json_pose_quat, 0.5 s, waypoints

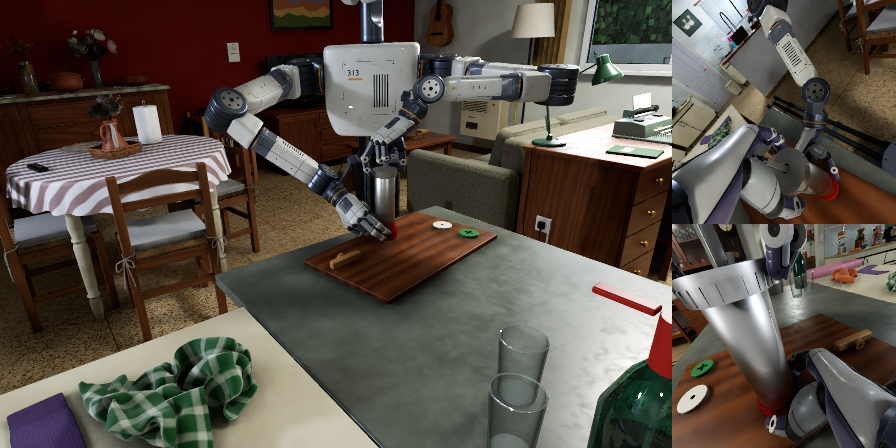R 398 65 36, -19 72 -67, 97 26 0, 57, tips 14 10 124, 24 82 125, 6 82 125, -10 43 56, -22 41 51. L 396 72 204, 0 0 -100, -40 92 0, 71, tips 15 -4 124, 24 -90 126, 6 -90 125, -10 -40 66, -22 -39 60. Base. Camera 1546 171 519, -91 -19 -37, -19 98 -4
{"right": {"position": [0.398, 0.065, 0.036], "rotation": [0.323, -0.558, -0.723, -0.248], "gripper": 0.057, "thumb": [0.014, 0.010, 0.124], "index": [0.024, 0.082, 0.125], "middle": [0.006, 0.082, 0.125], "ring": [-0.010, 0.043, 0.056], "little": [-0.022, 0.041, 0.051]}, "left": {"position": [0.396, 0.072, 0.204], "rotation": [0.001, 0.203, -0.979, -0.001], "gripper": 0.071, "thumb": [0.015, -0.004, 0.124], "index": [0.024, -0.090, 0.126], "middle": [0.006, -0.090, 0.125], "ring": [-0.010, -0.040, 0.066], "little": [-0.022, -0.039, 0.060]}, "base": [0.000, 0.000, 0.000]}

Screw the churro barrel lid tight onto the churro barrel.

{"right": {"position": [0.398, 0.065, 0.035], "rotation": [0.323, -0.557, -0.724, -0.249], "gripper": 0.042, "thumb": [0.016, 0.054, 0.112], "index": [0.022, 0.059, 0.120], "middle": [0.006, 0.061, 0.120], "ring": [-0.010, 0.042, 0.056], "little": [-0.021, 0.041, 0.052]}, "left": {"position": [0.397, 0.072, 0.205], "rotation": [0.000, 0.432, -0.902, 0.002], "gripper": 0.045, "thumb": [0.015, -0.010, 0.124], "index": [0.024, -0.081, 0.126], "middle": [0.006, -0.080, 0.126]}}
